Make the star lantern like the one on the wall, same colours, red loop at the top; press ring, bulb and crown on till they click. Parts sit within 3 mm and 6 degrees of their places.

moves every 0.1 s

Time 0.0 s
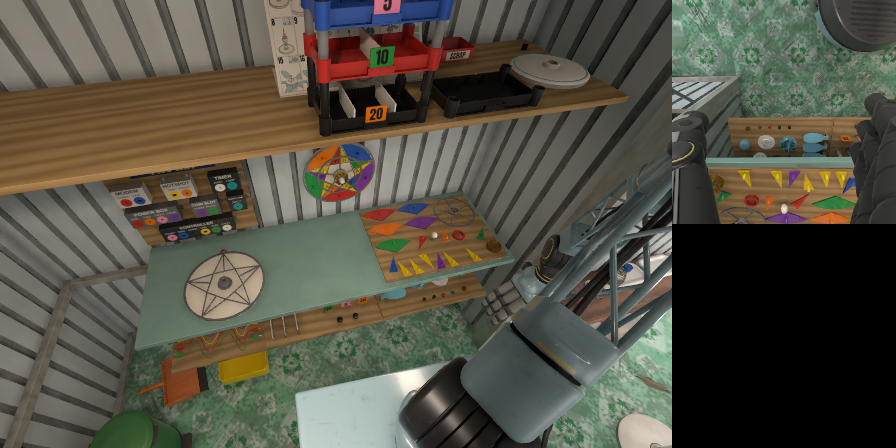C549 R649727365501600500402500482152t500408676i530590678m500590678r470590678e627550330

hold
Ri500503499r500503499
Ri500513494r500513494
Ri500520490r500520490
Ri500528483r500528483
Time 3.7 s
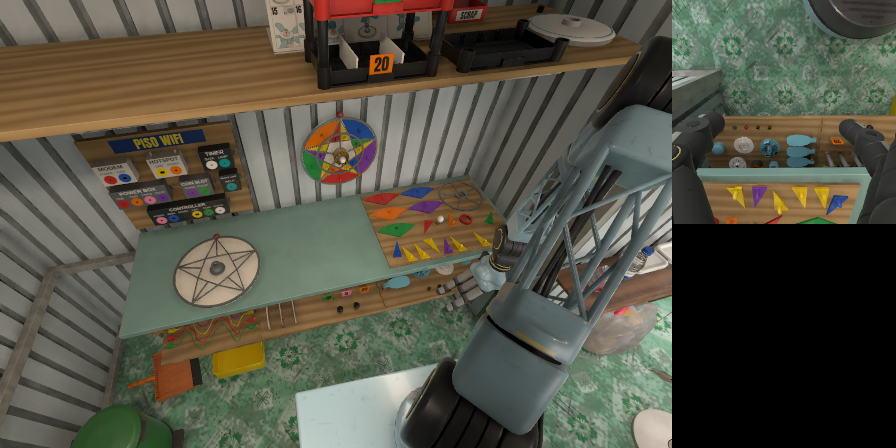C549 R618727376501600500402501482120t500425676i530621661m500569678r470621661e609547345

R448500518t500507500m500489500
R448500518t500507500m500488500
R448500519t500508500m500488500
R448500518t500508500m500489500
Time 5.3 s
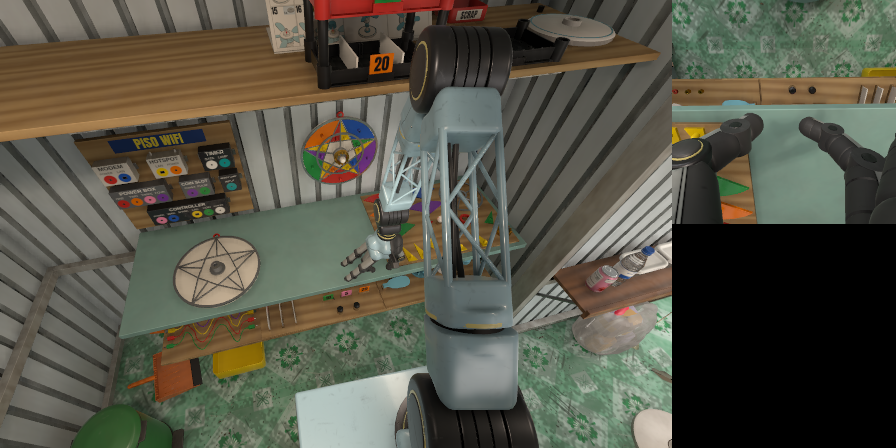C549 R544727403500600500402500482035t500468676i530621661m500526678r470621661e548548367

Rt500512497i500501499m500479493r500501499
Rt500502500i500504496m500501500r500504496
Rt500503500m500501501
R500499500t500499502i500503497m500512504r500503497
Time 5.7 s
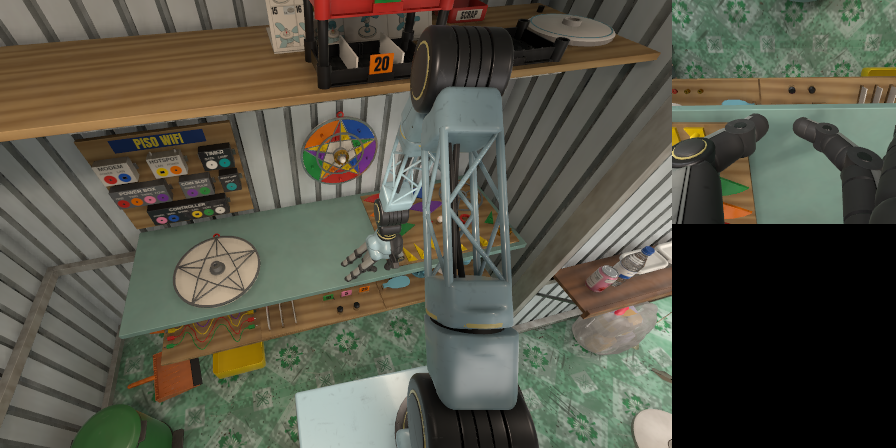C549 R544727403500600500402500482025t500472675i530620661m500520677r470620661e549548367

Rt500500501i500503497r500503497
Ri500503497m500505501r500503497e500501497
Ri500503497r500503497
Ri500503497r500503497e500502495
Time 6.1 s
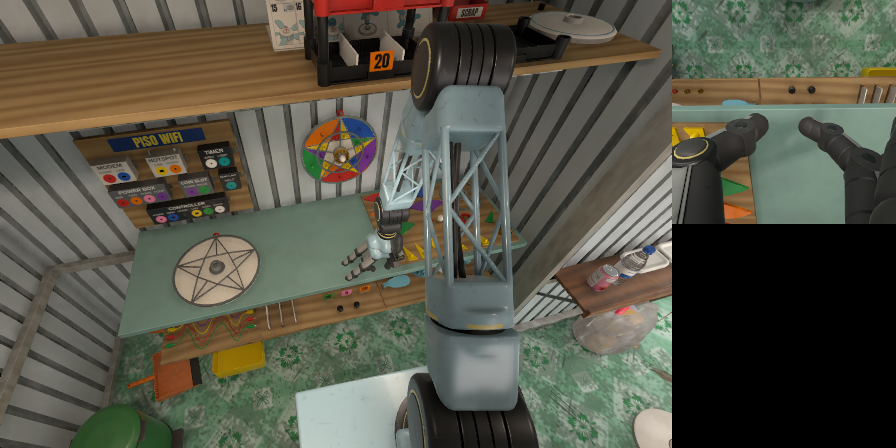C549 R544726403500600500402500482031t500471676i530617664m500526678r470617664e549547366

Ri500503497r500503497e501502494
Ri500504496r500504496e501502493
Re501502493
Ri500506495r500506495e501503492
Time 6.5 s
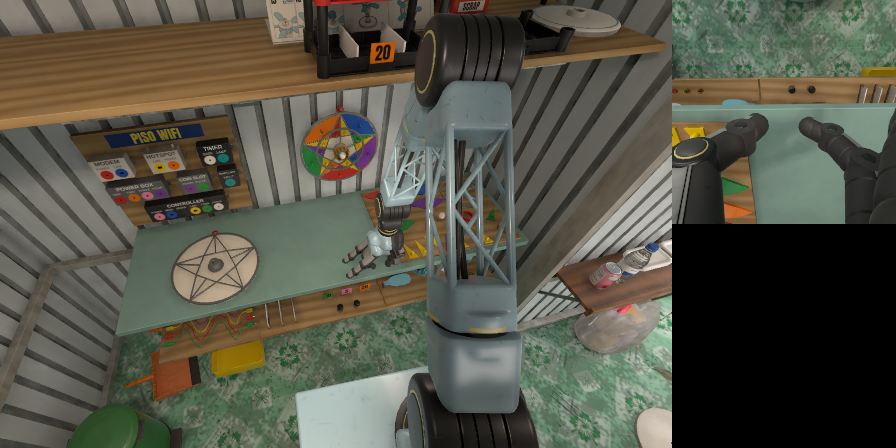C549 R544721403500600500402500482031t500471676i530615665m500526678r470615665e549543363

Re502503491
Re502504490
Ri500505496r500505496e501504489
Ri500505496r500505496e501505488
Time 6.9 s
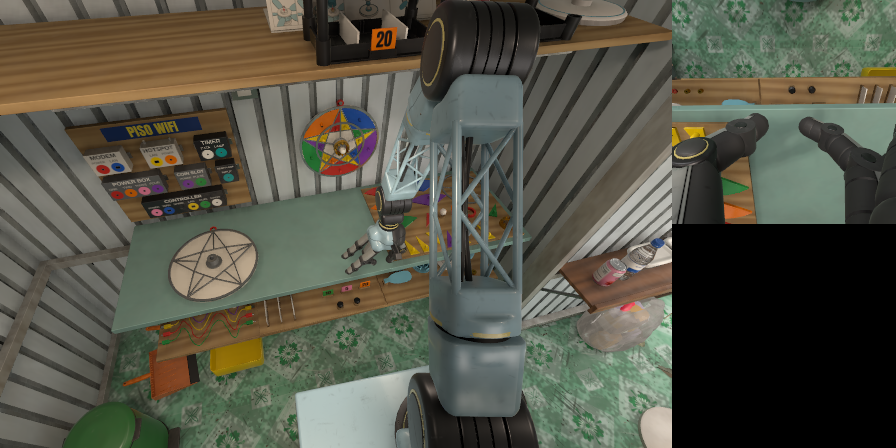C549 R544715403500600500402500482031t500471676i530619662m500526678r470619662e550539359

R500499500i500505496r500505496e502505487
Ri500504496r500504496e502506487
Ri500503497r500503497e502506486
Re502507486
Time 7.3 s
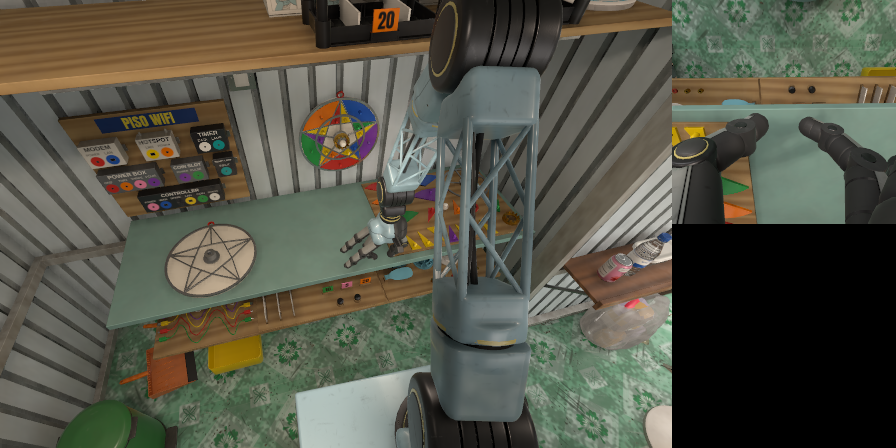C549 R544706403500600500402500482031t500471676i530624658m500526678r470624658e550533353

Re502508486
Re501508486
Re501508486
Re501509486
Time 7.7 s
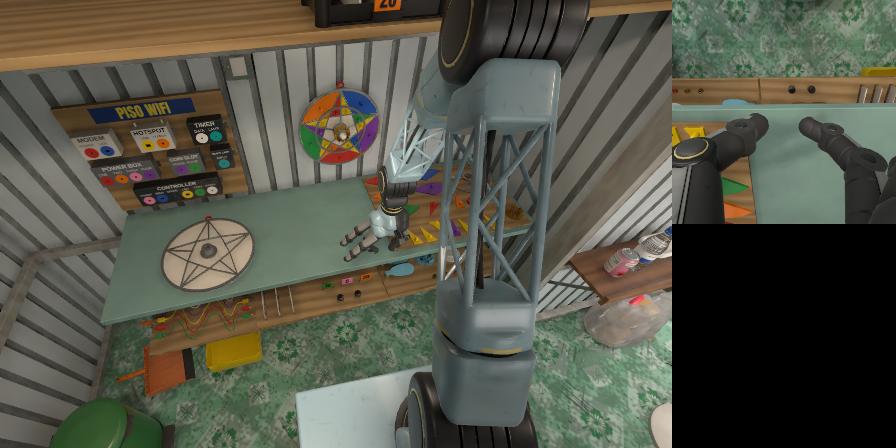C549 R544698403500600500402500482031t500471676i530625657m500526678r470625657e551528347

Re501509485
Re501510485
Re501510485
R501500501e501511485
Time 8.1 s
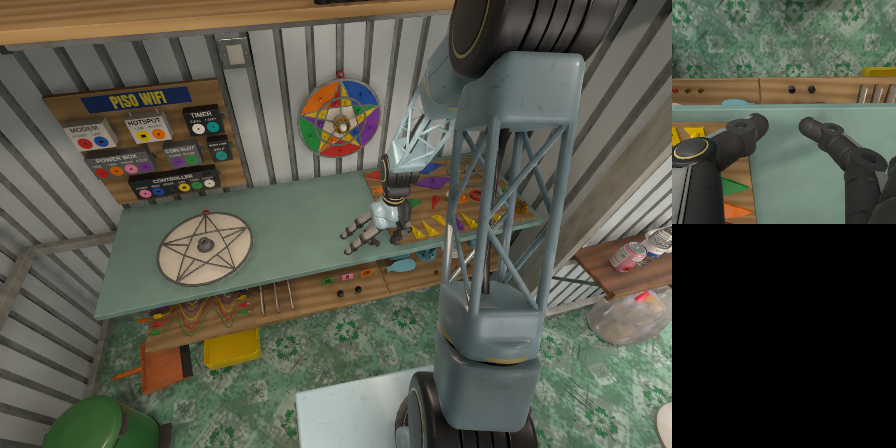C549 R544689403500600500402500482031t500471676i530625657m500526678r470625657e551523340

Re501511485
R500500500e501511485
Re501511485
Re500512486
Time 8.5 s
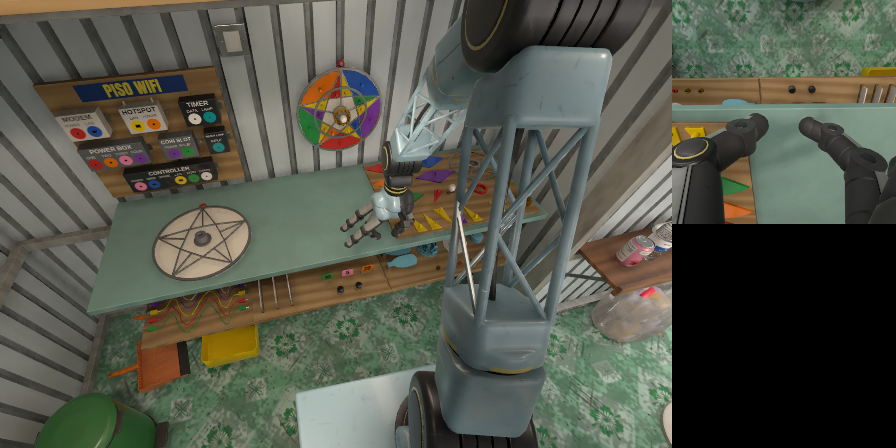C549 R544680403500600501402500482031t500471676i530625657m500526678r470625657e552518334

Re500512486
Re500513486
Re500513486
Re500513487
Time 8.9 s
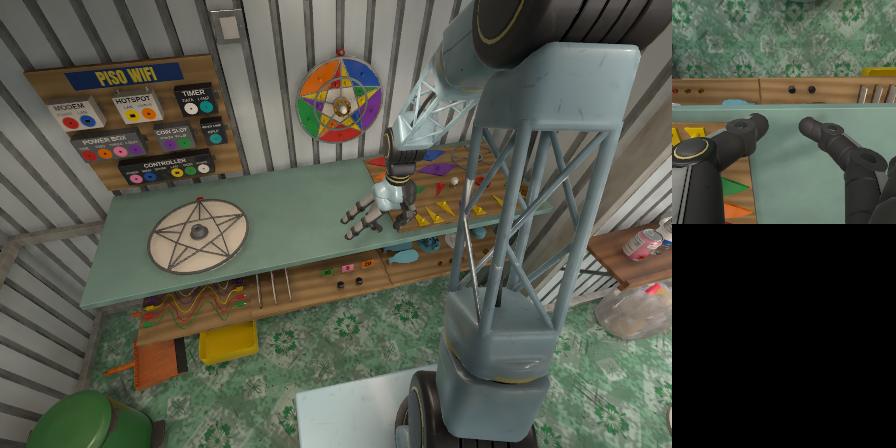C549 R544671403500600500402500482031t500471676i530625657m500526678r470625657e552515327

Re500513487
Re500514487
Re499514487
Re499514488
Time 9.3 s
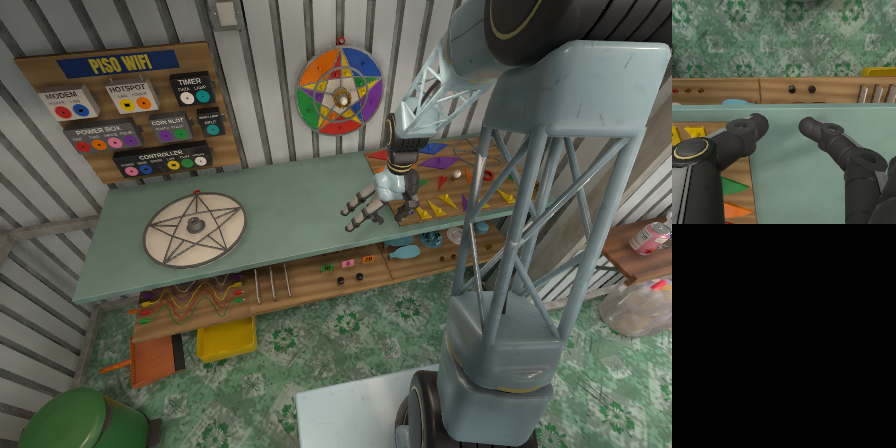C549 R544663403500600500402500482031t500471676i530625657m500526678r470625657e552512321

R500501500e500514488
Re500515488
Re499516488
Re499515488
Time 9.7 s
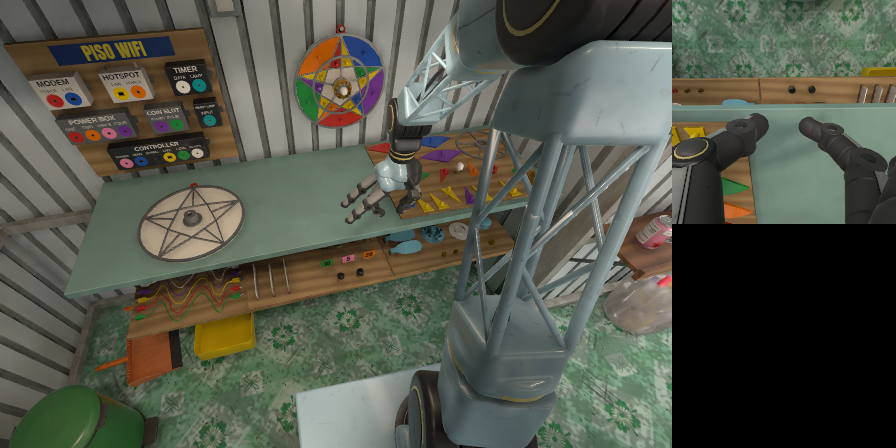C549 R544654403499600500402499482031t500471676i530625657m500526678r470625657e551509316

Re500513491
Re500511493
Re499509494
Re499508496
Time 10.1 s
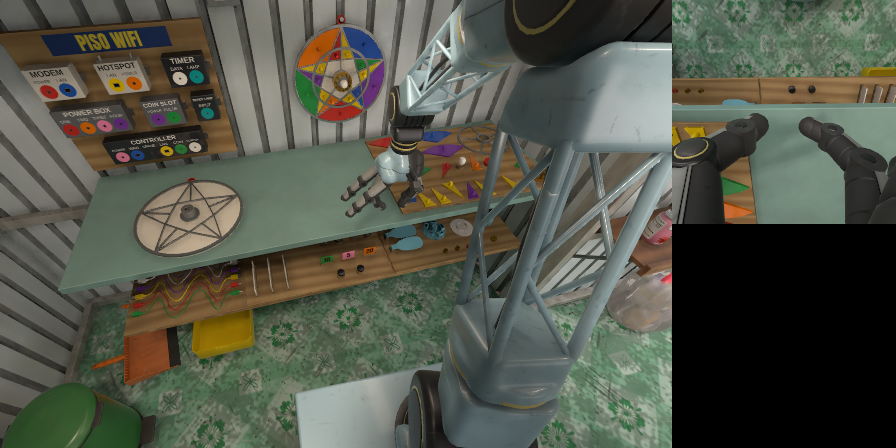C549 R544649403499600500402499482031t500471676i530625657m500526678r470625657e551508312

Re500507496
Re500507497
R501501501500500499500
Re500504499
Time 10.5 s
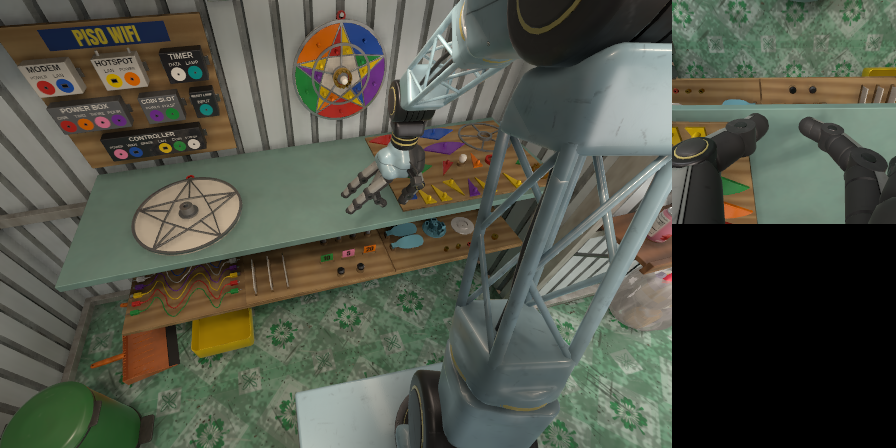C549 R544646403500600500402500482031t500471676i530625657m500526678r470625657e551508310

R500501500
hold
hold
hold
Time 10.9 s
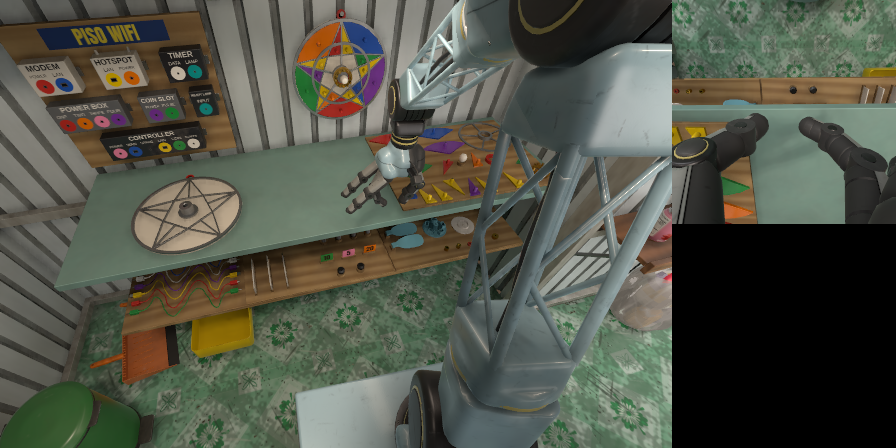C549 R544646403500600500402500482031t500471676i530625657m500526678r470625657e551508310

B501500498
B504500490
R500500500 B509500477
R501500501 B515500463
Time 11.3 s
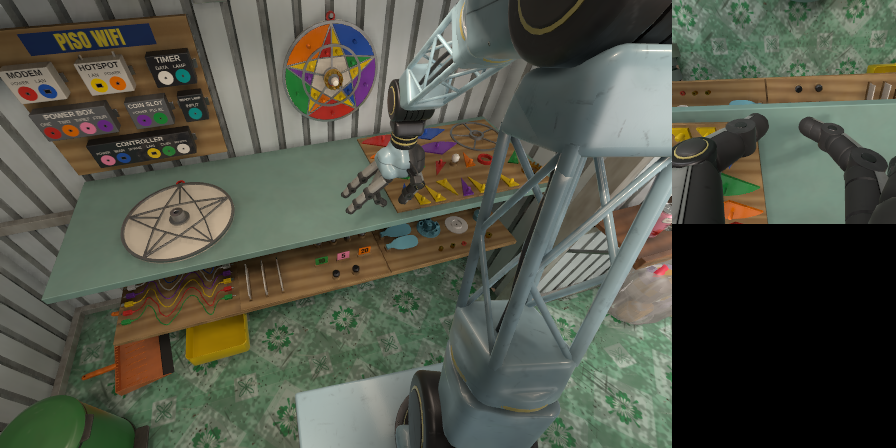C549 R544645403500600500402501482031t500471676i530625657m500526678r470625657e551508309

B520499451
R502501500 B524499441
B526498435
B528498431
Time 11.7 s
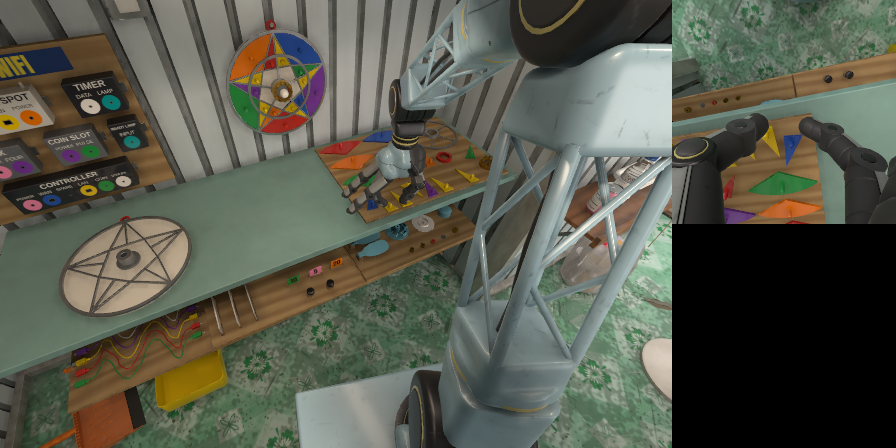C549 R545646403500600500402500482031t500471676i530625657m500526678r470625657e550508308

B528498432
B527498436
B524499441
B520499451
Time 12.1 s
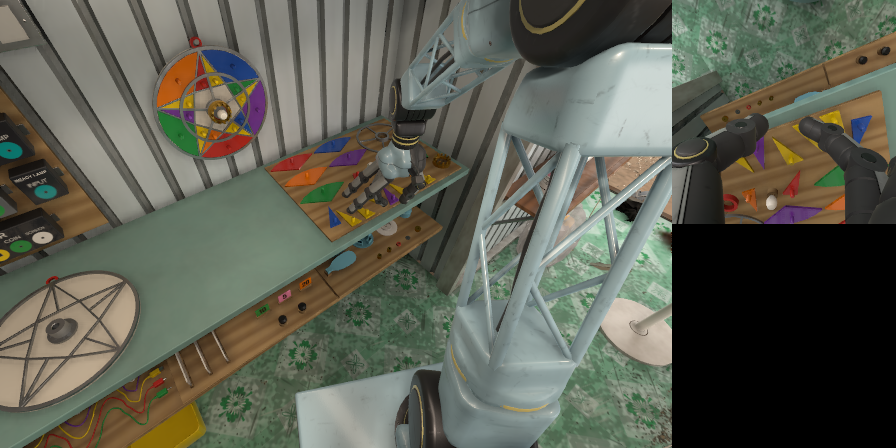C549 R544646403500600500402500482031t500471676i530625657m500526678r470625657e550508308

B515499462
R499499500 B510499475
R499500500500500500500
R498500499 B503500505
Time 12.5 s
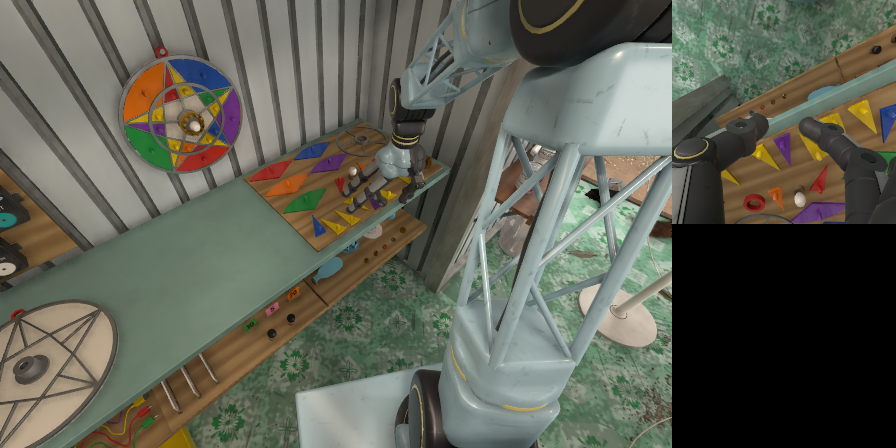C549 R544646403500600500402500482031t500471676i530625657m500526678r470625657e551508310

B506500519
B511500532
R499500501 B515500545
R499500500 B519501556
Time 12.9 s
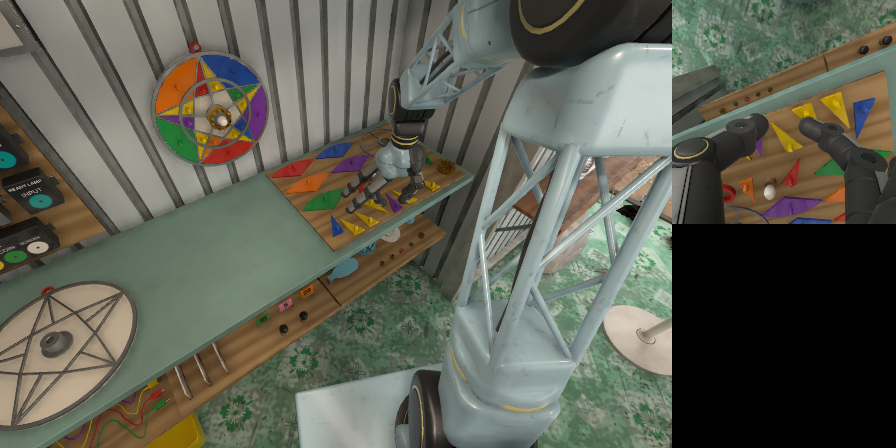C549 R544645403500600500402500482031t500471676i530625657m500526678r470625657e552508309

R498500500 B522501564
B524501568
R500500500500499500500 B525501571
B525501572
